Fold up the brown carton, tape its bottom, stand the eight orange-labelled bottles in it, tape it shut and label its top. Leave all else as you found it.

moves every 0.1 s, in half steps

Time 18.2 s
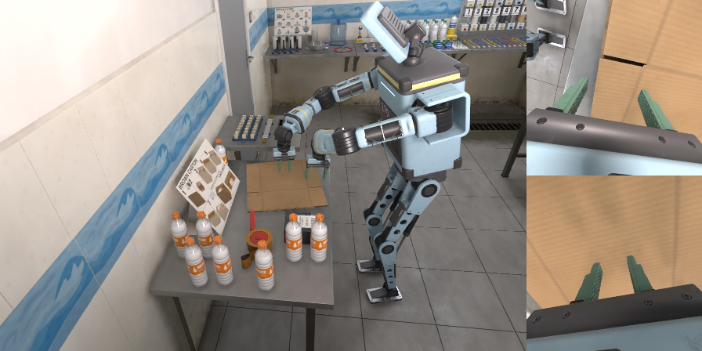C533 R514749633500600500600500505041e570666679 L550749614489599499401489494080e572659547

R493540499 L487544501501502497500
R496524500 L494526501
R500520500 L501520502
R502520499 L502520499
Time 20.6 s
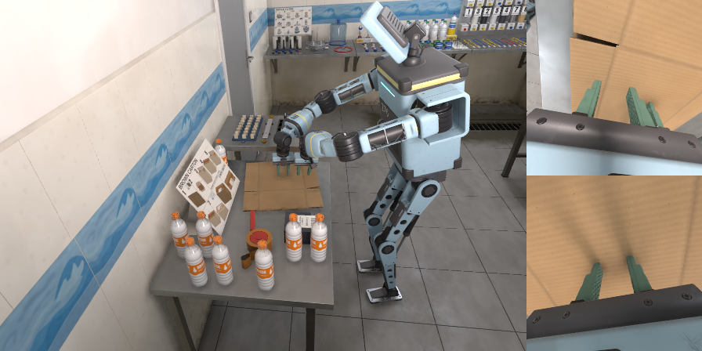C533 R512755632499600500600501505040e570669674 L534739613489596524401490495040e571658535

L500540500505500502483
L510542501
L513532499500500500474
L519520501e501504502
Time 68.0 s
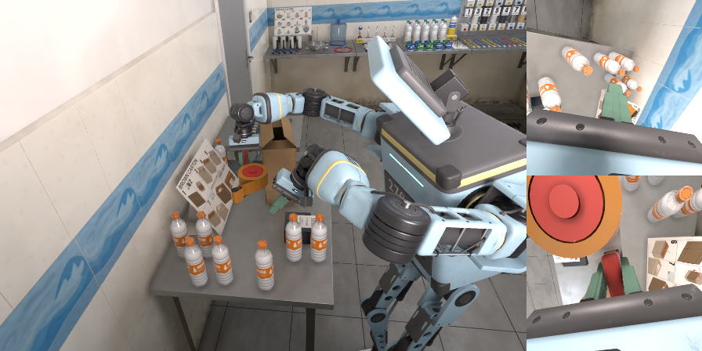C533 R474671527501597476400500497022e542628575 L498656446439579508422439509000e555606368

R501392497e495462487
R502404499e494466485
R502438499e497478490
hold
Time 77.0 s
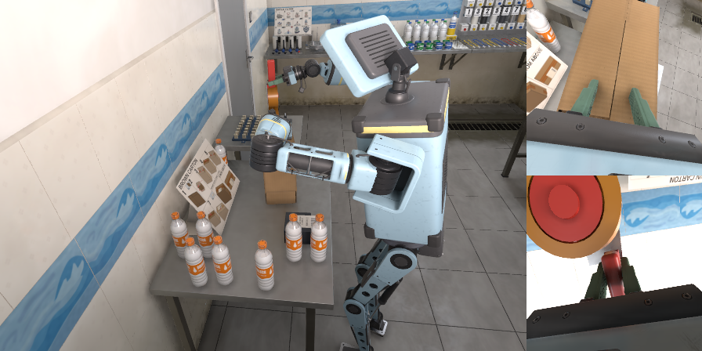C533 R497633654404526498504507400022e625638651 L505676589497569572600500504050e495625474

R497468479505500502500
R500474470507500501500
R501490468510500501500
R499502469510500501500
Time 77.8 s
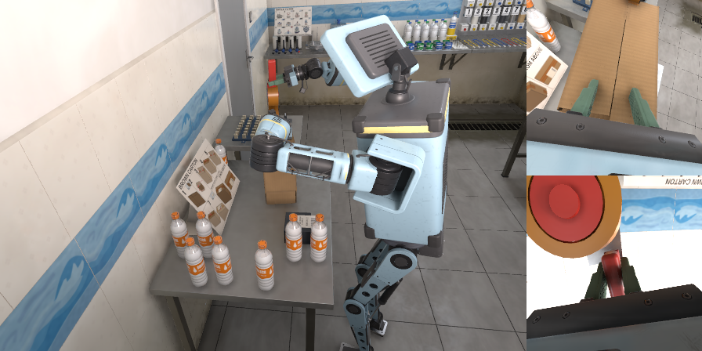C533 R498630642403525501504518402022e625637651 L505676589497569572600500504050e495625474

hold
R496510502
hold
R497510499e500494500 L499522498
R497510486504500498500
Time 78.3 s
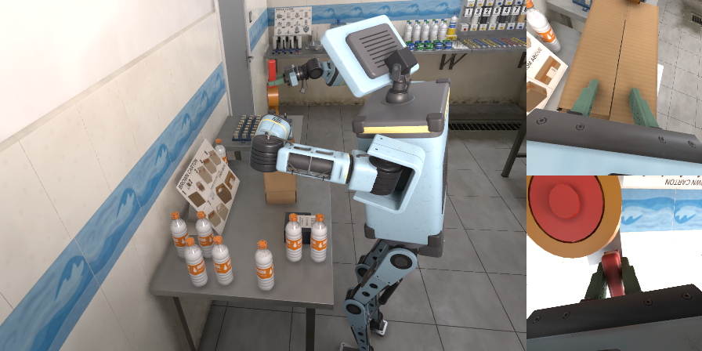C533 R498630642403524501504519402022e625636651 L506676589497569572600500504050e495625474

R498510471506500499500
R497510461508500498500
R498510458508500498500
R498510451509500500500
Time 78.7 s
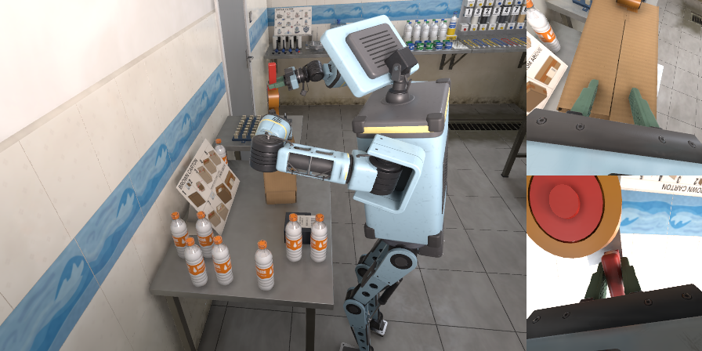C533 R498630633403524503503526404022e623637651 L505676589497569572600500504050e495625474

R499512444509498500500
R499512439509498500500
R498512437511500499500
R498512437508500498500
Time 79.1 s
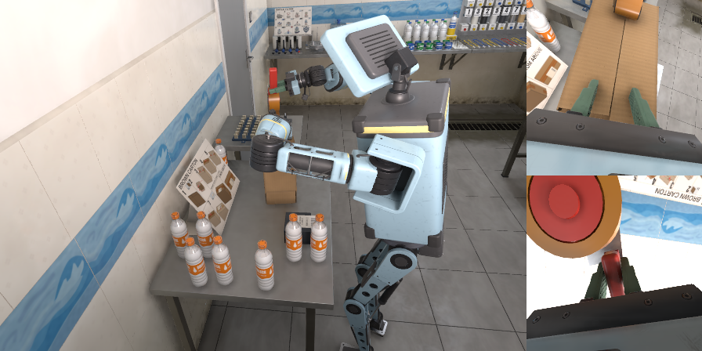C533 R499630620403524505504535406022e619638650 L506676589497569572600500504050e495625474

R498512437508500498500
R498512442509500500500e469502494
R498514442509500500500e468500492
R499514439508500498500
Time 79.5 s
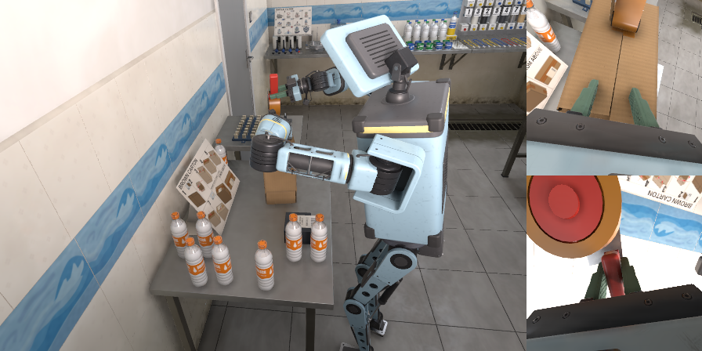C533 R499631607403523507503543410022e613638649 L505676589497569572600500504050e495625474

R499514439506500499500
R498514442506498499500
R499512444506498499500
R497510465
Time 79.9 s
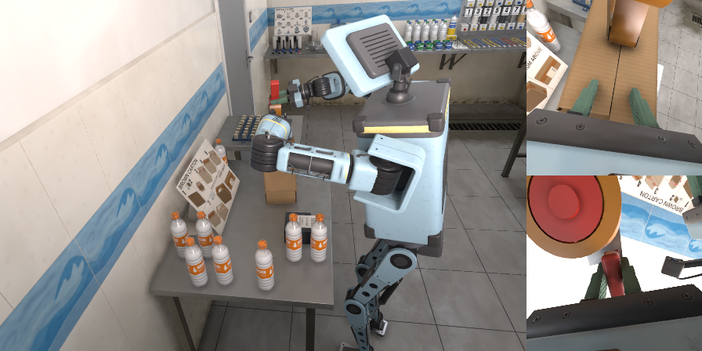C533 R500632595403522508504549413022e604639646 L505676589497569572600500504050e496625474

R498508488499500498500
R496508502
hold
L497520499495498496460
L497510499503488476460
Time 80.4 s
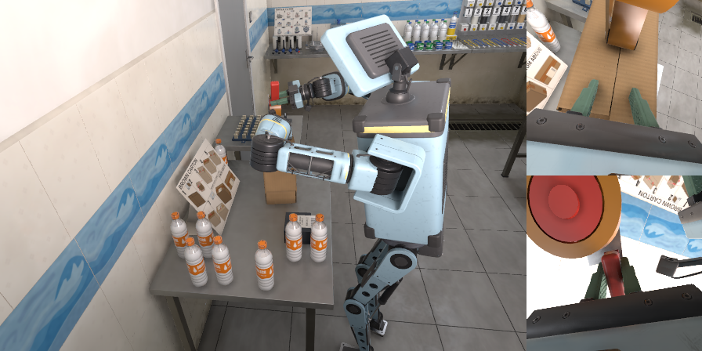C533 R500632594403522508504549413022e603639646 L505676589497569572600500504047e496625474

L495498498511478453460
L485496494513474440468
L477496492514476438500
L475496491514478438500
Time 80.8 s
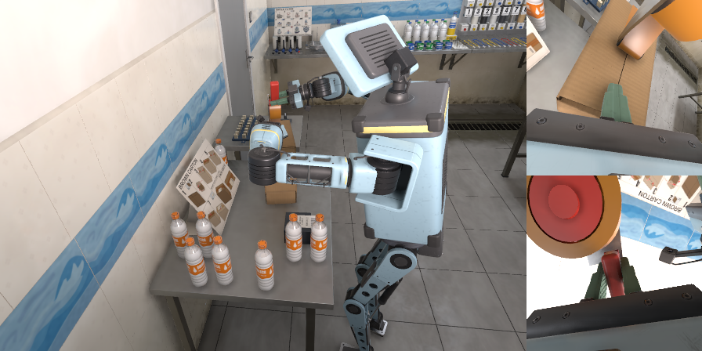C533 R500632594403522509504549413022e603639646 L503674588510560579590461518000e494634467

L474498489514480438500
L474498489511482437500
R499508498 L474500487508484436500
R499510478502500499500 L475500488506486435500
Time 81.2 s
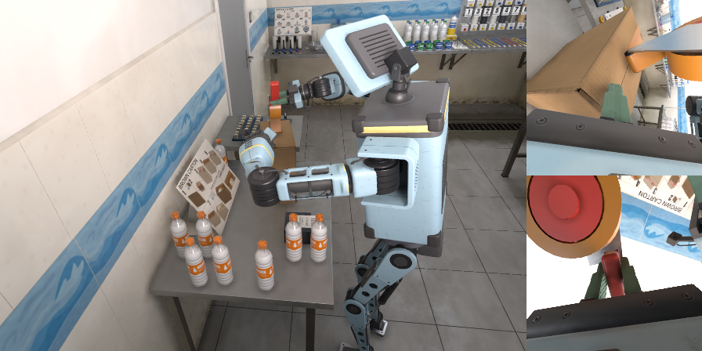C533 R500632594403522509503550413022e603639646 L497673585523545586560423524000e494648461

R499512453508500498500 L475500488505490434500e511560492
R499512436511500499500 L474498487503492435500e512554498
R499512436509500500500e447494474 L474502487500494438500e516560505
R500510438509500500500 L485518494499498462500
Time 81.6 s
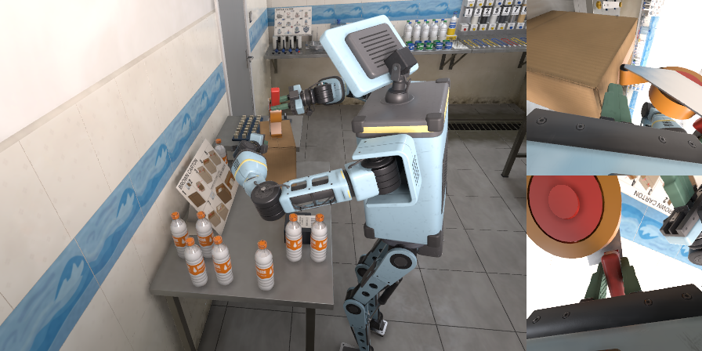C533 R500634583403521511503557418022e593638641 L491673582535528589516404524000e497661460

R501510440511500499500 L497534499
R501510444509498500500 L501524502
R500510450509498500500 L500522500
R499512453512500500500
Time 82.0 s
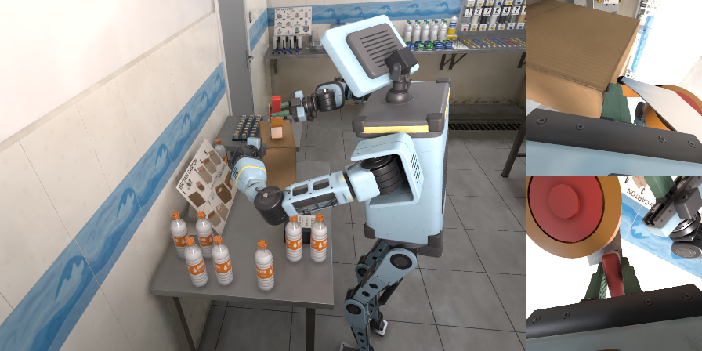C533 R501635571403520512503563423022e583637635 L491675582537525589510403523000e498665461

R499512453512500500500e457492467
R499512453509500500500e458492466
R500510454509500500500e460494465
R499512453509500500500e461496462
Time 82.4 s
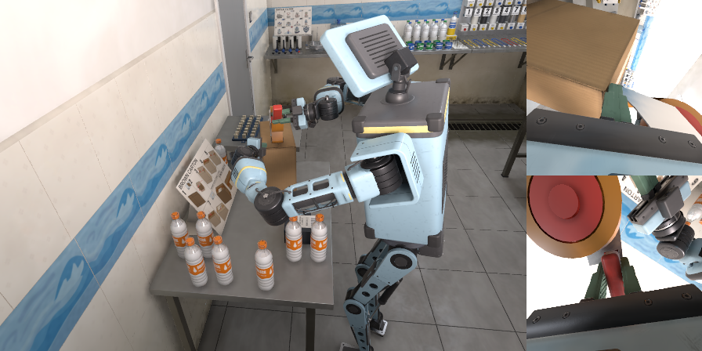C533 R501638560403518514502570429022e573636627 L490675582537524590510403522000e498666461

R498510455509500500500
R499512457509500500500
R499512462509498500500
R500512463511498499500
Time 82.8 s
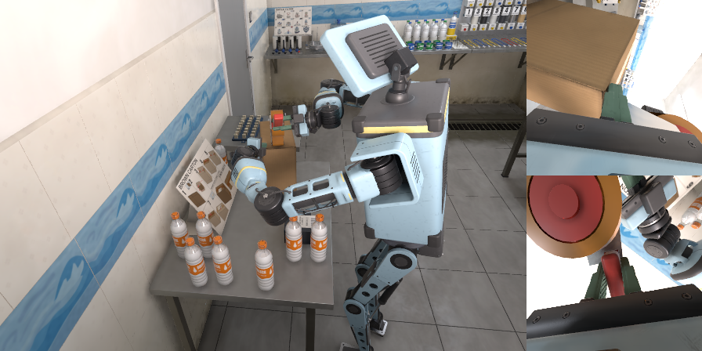C533 R502640551403516516503576435022e566635619 L490675582537524590510403522000e498666461

R499512464509500500500
R498514462510500501500
R499516464512500500500
R500516463511500499500e477494462
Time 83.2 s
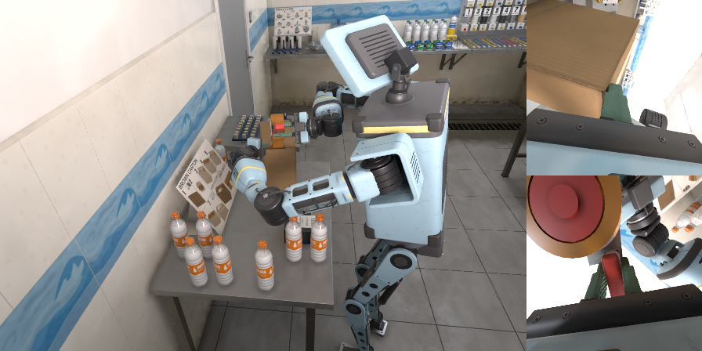C533 R502643543403515517502582442022e561635610 L490675582537524590509403522000e498666461

R499516464509500500500e479494461
R500522466512500500500e481500460
R500528470514500501500e483504464
R500532479514500501500e487506473
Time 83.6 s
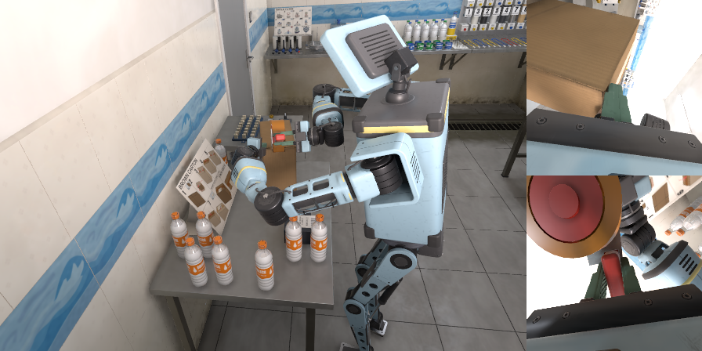C533 R502648535403513518502586448022e557635602 L490675582537524590510403522000e498665461

R498530492513500499500e492506486
R497522515e505504509
R498518530e513504527
R500514525e510504522
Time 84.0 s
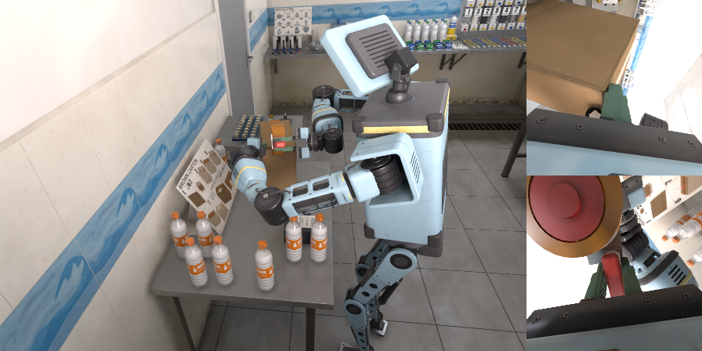C533 R502653536402513518502587452023e557637603 L490675582537524590510403522000e498665461

R499518514e503504510
R497510506
hold
hold
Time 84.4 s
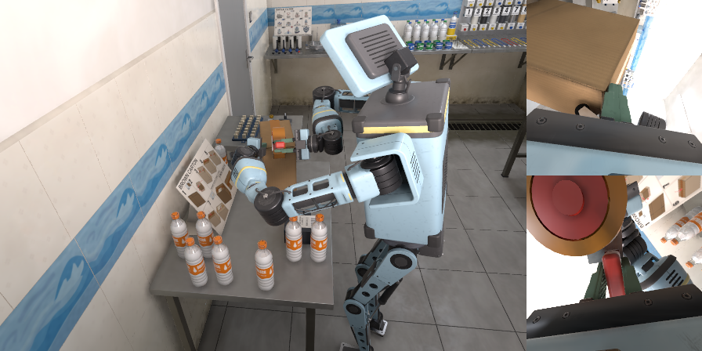C533 R502656537403513518502587451023e557638604 L490675582537524590510403522000e498666461

hold
R498498505
hold
R498514505
R498530505
R497540506
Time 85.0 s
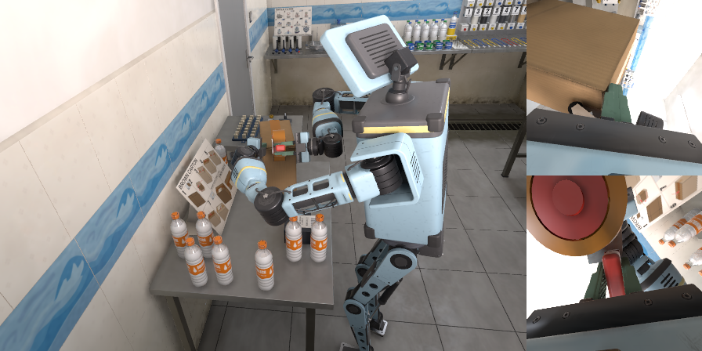C533 R502660537403513518502587451023e557640604 L490675582537524590509403522000e498666461

R498536508504500500500
R498514522494500501500
R497486536484500500500e521496539
R496470543477500499500e526490547
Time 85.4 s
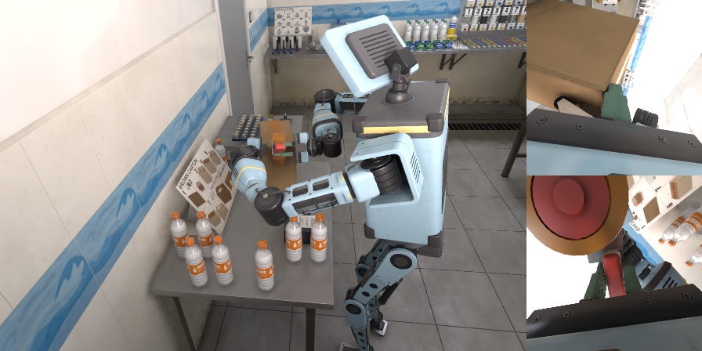C533 R502661542403515516503581442024e560643608 L490675582537524590510403522000e498666461

R498468542477500499500e529492548
R498470542477500499500e529498545
R498468542477502499500e531496544
R497468540475500500500e532498542
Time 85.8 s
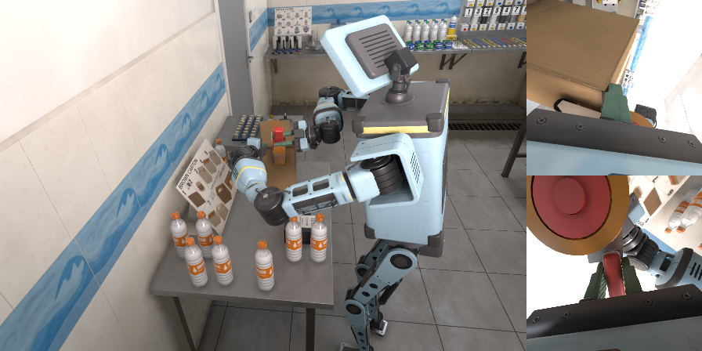C533 R502655549403519513503567426024e566643618 L491675582537524590510403522000e498666461

R496472539479500500500e529498536
R498486508e506496506
R498498476507502501500e478492473
R499502453514500501500e463492454
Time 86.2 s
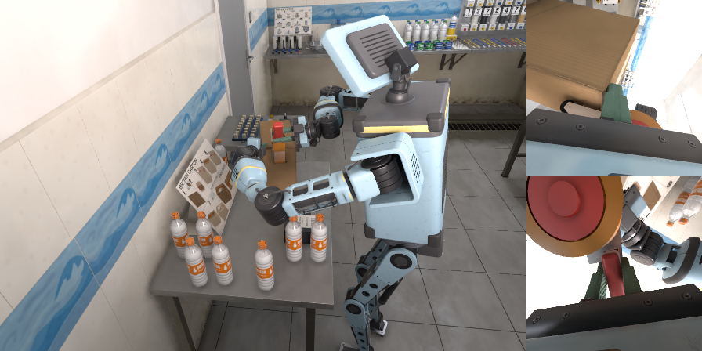C533 R502652548403520512503563423022e567643619 L491675582537524590510403522000e498665461

R501504447513500499500e461494450
R500504450512500500500e465494449
R500494454512500500500e470490453 L499516498
R500462475505500502500e483476473 L486502487
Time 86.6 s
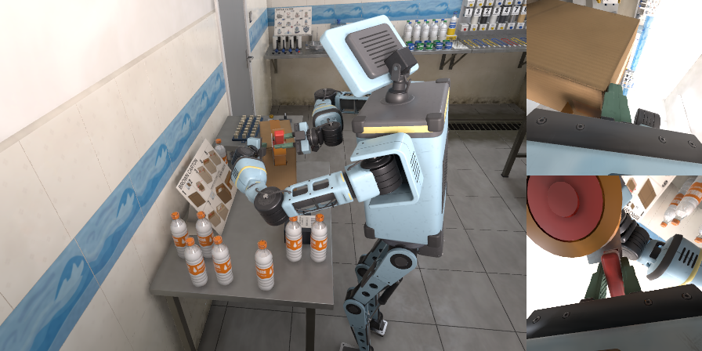C533 R502652538403519514503569428022e560642608 L490675582538524589509403522000e498665461

R501428497498500501500e496462497 L469484473
R499410507496498500500e505454509 L461466467
R500408509496498500500e507454508 L466458471
R500408509496500500500e505454504 L479476482500500500500
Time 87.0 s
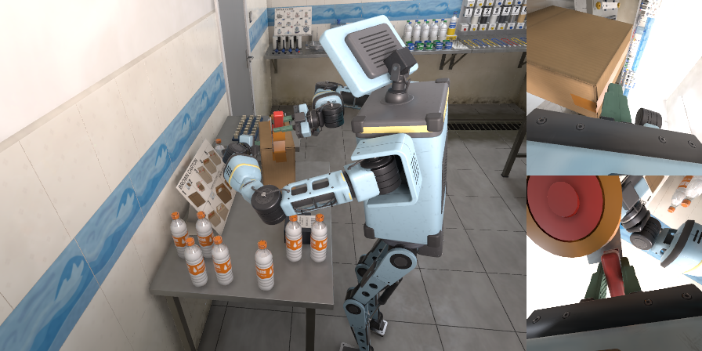C533 R502633539403520513503566425022e560633609 L483668576537526589510403524000e497661457

R500416509496500500500e504458503
R498448505e503474501 L500502500
R499482503e503490501
Re502498499
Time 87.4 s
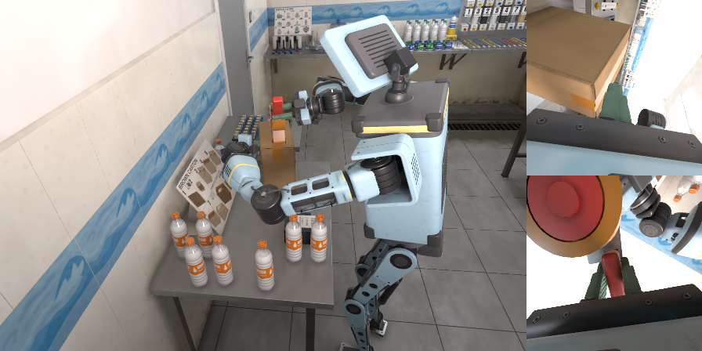C533 R502623540403520512503564423022e560628609 L483668575537526589510403524000e496660457

hold
hold
hold
R500502500
R502504499
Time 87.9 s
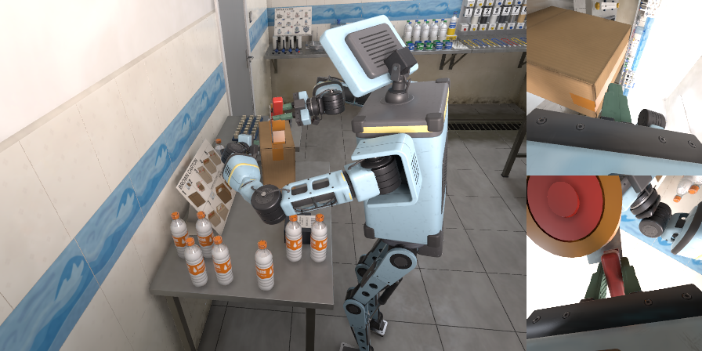C533 R502624540403520512503564423022e560628609 L483668575537526589510403524000e496660457

hold
hold
hold
B499502502
B498505508
